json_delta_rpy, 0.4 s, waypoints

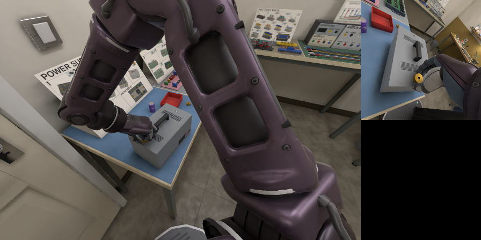R 408 -78 129, 0 0 -100, -9 -100 0, 25, tips 13 20 105, 20 58 106, 6 58 105, -8 34 55, -18 33 50. Base. Head -31 46. Camera 121 -42 483, 60 -36 -72, -51 -86 0

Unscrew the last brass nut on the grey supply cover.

{"arm": {"position": {"x": -0.1, "y": -0.3, "z": 0.5}, "rotation": {"roll": 0.1, "pitch": 0.0, "yaw": 0.5}, "grip": 0.06, "thumb": {"thumb_x": 0.0, "thumb_y": 6.2, "thumb_z": 0.0}, "index": {"index_x": 0.0, "index_y": -6.2, "index_z": 0.0}, "middle": {"middle_x": 0.0, "middle_y": -5.0, "middle_z": 0.0}, "ring": {"ring_x": -0.1, "ring_y": -0.4, "ring_z": -0.2}, "little": {"little_x": 0.1, "little_y": 0.0, "little_z": 0.1}}}
